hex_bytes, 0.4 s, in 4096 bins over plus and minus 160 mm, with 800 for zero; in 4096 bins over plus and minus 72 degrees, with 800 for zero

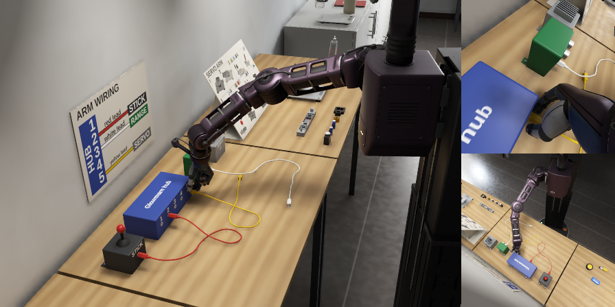R -158 957 1438, -36 85 -39, 36 51 78, 24, tips 12 21 104, 18 57 106, 7 58 105, -8 35 49, -18 34 45. Base. Camera 1003, -2 50 87, 100 4 0

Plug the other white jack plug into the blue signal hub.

69C7F35DD800800800B0A80280E80081A8007FF7F37FF8008028038117FD7FA80D800800800
